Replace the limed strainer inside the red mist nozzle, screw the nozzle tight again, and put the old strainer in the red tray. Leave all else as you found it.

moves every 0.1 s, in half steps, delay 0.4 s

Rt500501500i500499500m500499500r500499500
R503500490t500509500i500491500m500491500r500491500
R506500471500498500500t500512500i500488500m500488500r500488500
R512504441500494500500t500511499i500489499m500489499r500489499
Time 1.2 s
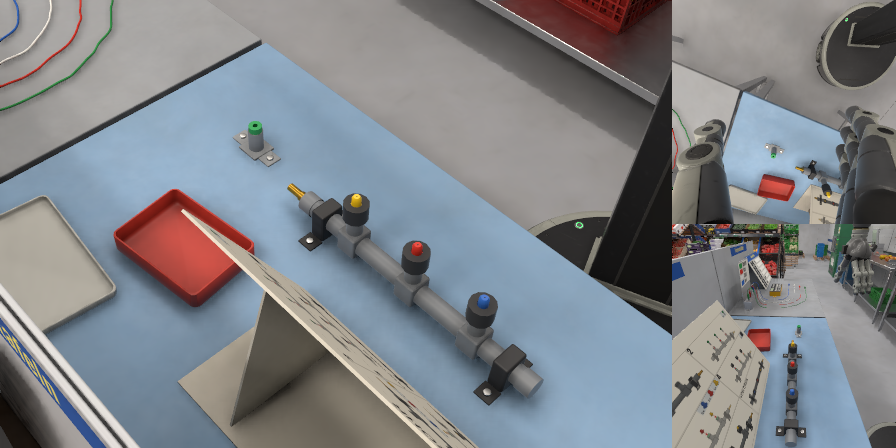C549 R505655517500600500590500457152t500408676i530590678m500590678r470590678e586557469

R517508410500490500500t500508499i500490499m500490499r500490499
R520512390500486500500t500507500i500489500m500489500r500489500
R523516382500482500500t500507500i500488500m500488500r500488500
R523520380500478500500t500507500i500488500m500488500r500488500
R523520380500476500500t500507500i500488500m500488500r500488500
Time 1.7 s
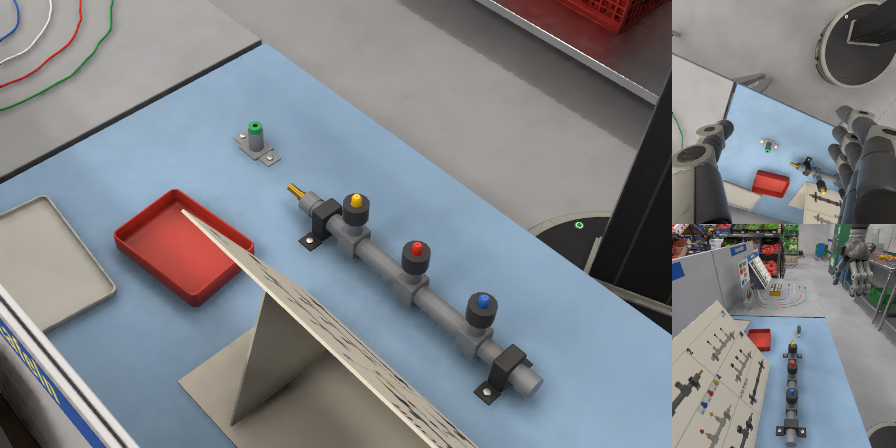C549 R507655508500600500592500460134t500420676i530577678m500577678r470577678e589555465

R523520378500472498500t500508499i500488500m500488500r500488500
R523520380500470498500t500508499i500488500m500488500r500488500e532498468
R523520380500470500500t500509499i500488500m500488500r500488500
R523520380500470500500t500510500i500495500m500495500r500495500
R525522380500470500500t500511500i500495500m500495500r500495500
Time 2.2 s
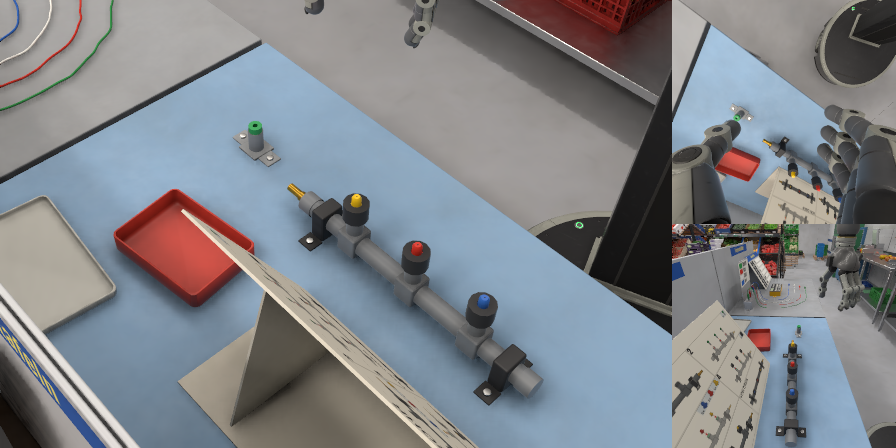C549 R513660475499600500598501479107t500429676i530560678m500560678r470560678e600552451

R523522380500472500500t500512500i500496500m500496500r500496500
R523522380498474500500t500511500
R523524380498478500500t500501500i500499500m500499500r500499500
R521524384498482500500t500507500i500495500m500495500r500495500
R520522394500486500500t500504500i500499500m500499500r500499500
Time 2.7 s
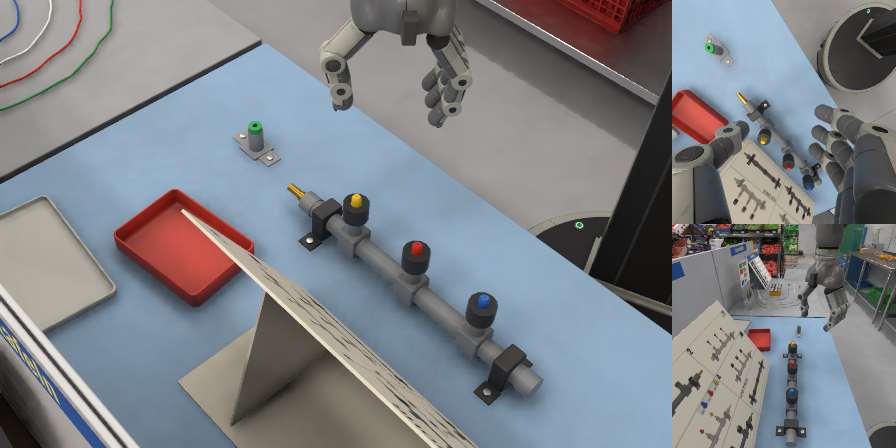C549 R520666441500600501600500509082t500442676i530548678m500548678r470548678e609554440

R516520419500492500500t500507500i500497500m500497500r500497500
R510516449498494500500t500515498i500494499m500494499r500494499
R506508473t500501500i500501500m500501500r500501500
R501502492
hold
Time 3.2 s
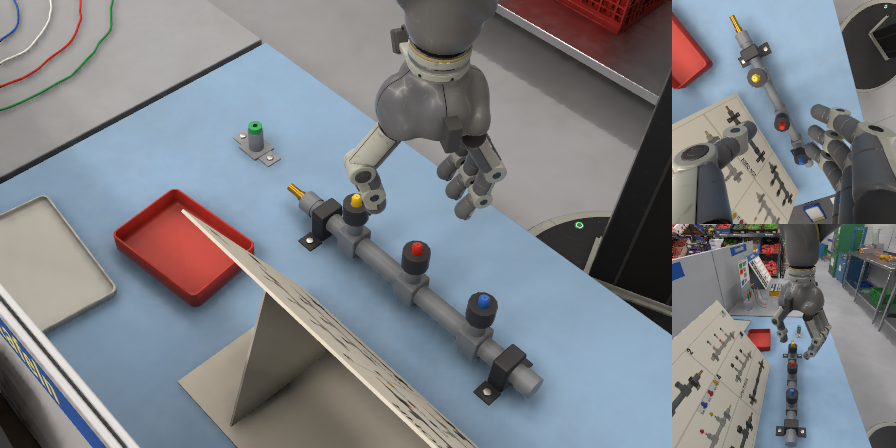C549 R526673410500600501596500526069t500451676i530543678m500543678r470543678e613561429

hold
hold
hold
R498516502500512500500t500505500i500495500m500495500r500495500e494506498
R496532506500524500500t500512500i500488500m500488500r500488500
R494546506500532500500i500488500m500488500r500488500
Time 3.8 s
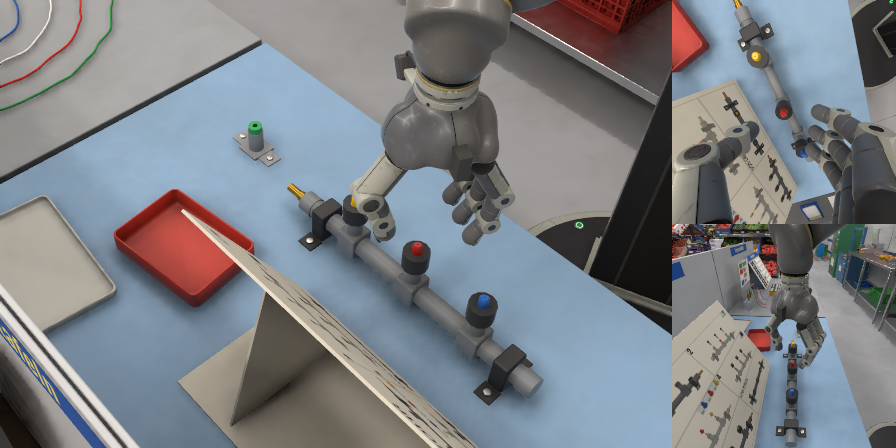C549 R527674404500600500596500528067t500454676i530544678m500544678r470544678e614564427

R496552504500534500500t500512500i500488500m500488500r500488500e503548464
R498550502500532500500t500512500i500488500m500488500r500488500e511556455
R500542500500528500500t500512500i500488500m500488500r500488500e511550461
R498528502500516502500t500505500i500499500m500499500r500499500e508534475
R498516502t500502499i500500499m500499499r500500499e507520485
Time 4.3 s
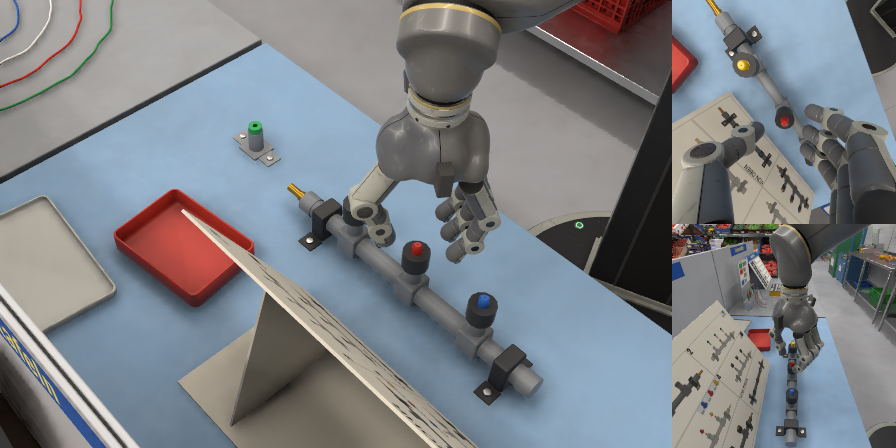C549 R526682405500600500600500509047t500463676i530534678m500534678r470534678e612567425

Rt500504498i500500499m500496498r500500499e504510494
Rt500509496i500495498m500493498r500495498
hold
Rt500507498i500496499m500492498r500496499
Rt500502500i500500501m500494499r500500501
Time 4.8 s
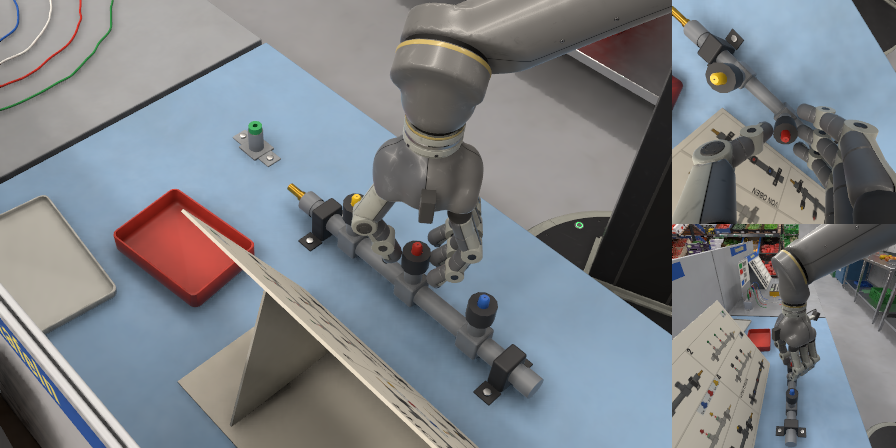C549 R526691406500600500600500492031t500473676i530525678m500528678r470525678e615579416

Rt500501500
R500500500500492500500t500501500
R500500498500454500500t500502500
R500500498500414500500i500499500r500499500
R500500500500396500500t500504499m500494499
R500500500500394500500t500505499i500498500m500493499r500498500
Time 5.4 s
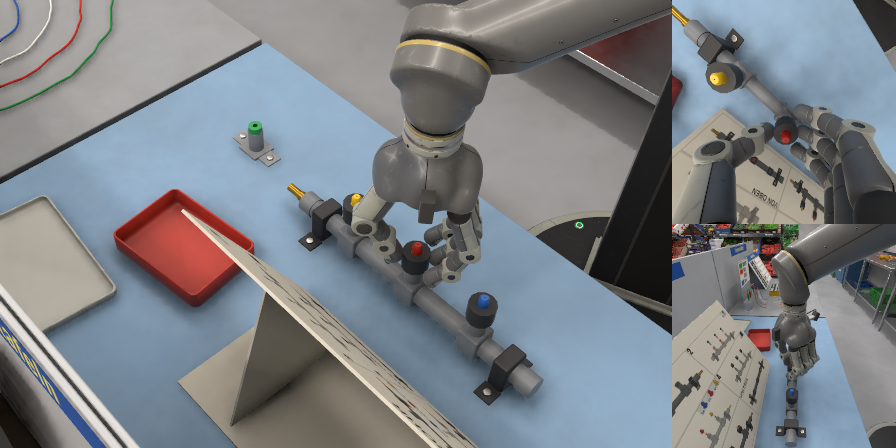C549 R526691406500600500600500492028t500475675i530522677m500527678r470521677e615579416

R500500500500396500500t500506498i500498499r500498499
R500500500500396500500t500507498i500498499m500492498r500498499
R502500500500394500500t500508497i500498499m500491498r500498499
R502500500500394500500t500509497i500498499m500490497r500498499
R500500500500394500500
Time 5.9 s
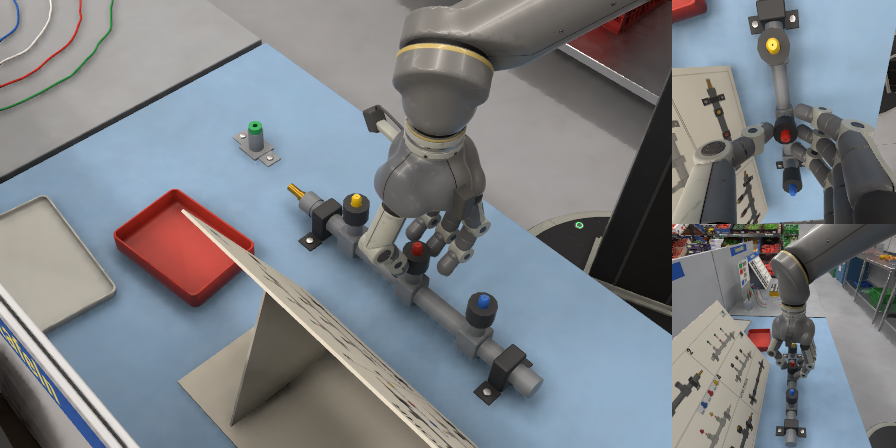C549 R526691405500600500577500564028t500475675i530521677m500526678r470521677e610573422

R500498500498396500500t500510497i500498500m500489497r500498500
R502498500498396498500i500498500r500498500
R500500502500394500500
R500500502500394500500m500488497
R500498502500396500500
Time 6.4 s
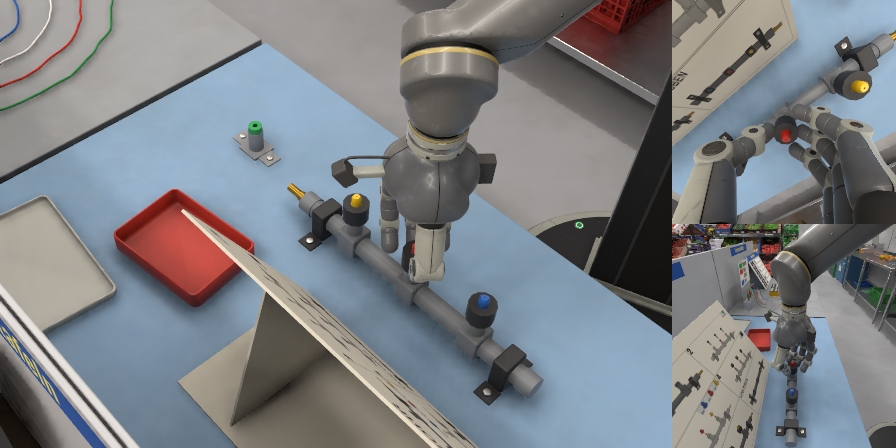C549 R527691405500600501485499599027t500476675i530518676m500526678r470518676e605566431

R500500500500396498500
R500500500500394498500
R500500500500394498500
R500500502500394498500
R498500500500396498500
